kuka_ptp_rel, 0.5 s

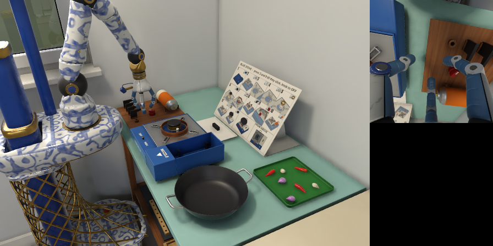R joints 8 13 23 140 -15 28 -43, 351 63 107, 3 -2 -100, 33 94 -1, 56, tips 0 -42 147, 29 17 147, -28 16 147. Torso joints 524. Base. Camera 54 -1198 738, 32 81 -50, 92 -39 -5

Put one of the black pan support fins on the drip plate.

PTP_REL {A1 -9.17, A2 3.40, A3 4.31, A4 -0.68, A5 -3.55, A6 -0.44, A7 2.55}
GRIP(27.7)
SET_thumb({thumb_x 0.0, thumb_y 11.0, thumb_z -0.9})
SET_index({index_x -10.3, index_y -5.7, index_z -2.4})
SET_middle({middle_x 9.6, middle_y -5.7, middle_z -2.4})
